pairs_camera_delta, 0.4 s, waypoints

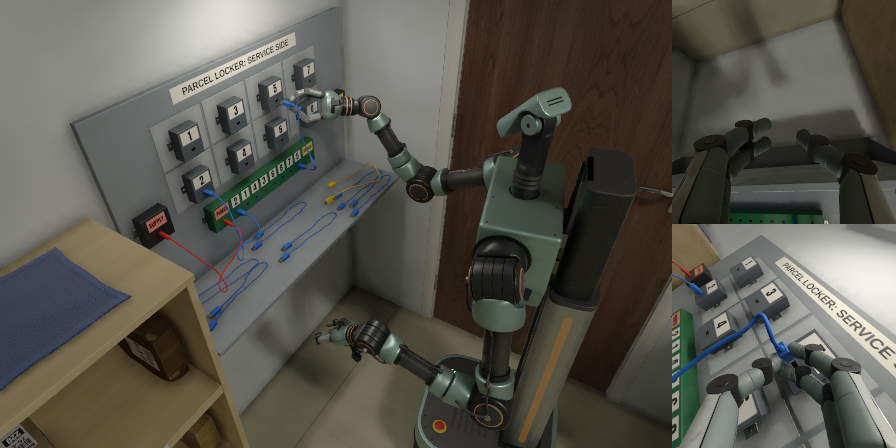R -129 -360 1428, -98 3 -22, 0 -99 -16, 0, tips 0 -9 144, 12 12 146, -12 -1 141. L -31 319 1402, -54 13 83, -77 31 -55, 26, tips 0 22 145, 12 -22 147, -12 -21 146. Base. Camera 1849, -5 -78 -62

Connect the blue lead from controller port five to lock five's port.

R: position x=-9 y=-9 z=+10 rotation rx=-0.6 ry=+1.9 rz=-1.1 thumb thumb_x=+0 thumb_y=+10 thumb_z=-4 index index_x=+0 index_y=-20 index_z=-9 middle middle_x=+0 middle_y=-1 middle_z=-1 | L: position x=+0 y=+0 z=+0 rotation rx=+0.1 ry=+0.0 rz=+0.1 thumb thumb_x=+0 thumb_y=+0 thumb_z=+0 index index_x=+0 index_y=+0 index_z=+0 middle middle_x=+0 middle_y=+0 middle_z=+0 | base forward=+0 left=+0 turn_left=+0.0
